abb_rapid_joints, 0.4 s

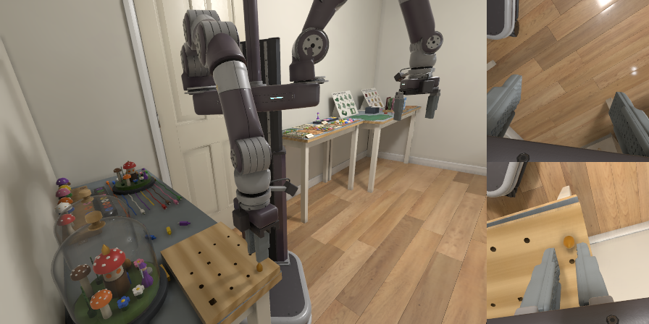R joints -24 70 31 49 0 30 76, 485 -2 853, 0 0 -100, 79 61 0, 21. L joints 89 24 29 102 0 24 -89, 68 547 1057, 0 0 -100, 0 100 0, 94. Torso joints 880. Base. Camera 879 25 1199, -94 -10 -32, -8 99 -8
T_ROB_R: MoveAbsJ [-23.6,69.9,30.9,49.3,0.1,30.0,75.6], vmax, fine, tool0;
T_ROB_R: g_MoveTo 20.9;
T_ROB_L: MoveAbsJ [88.8,24.4,29.3,102.1,0.0,24.2,-88.8], vmax, fine, tool0;
T_ROB_L: g_MoveTo 94.0;
Set_torso [880.1];
Set_base [0.0,0.0,0.0];

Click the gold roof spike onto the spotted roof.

T_ROB_R: MoveAbsJ [-23.7,78.5,28.1,43.5,0.1,30.0,75.7], vmax, fine, tool0;
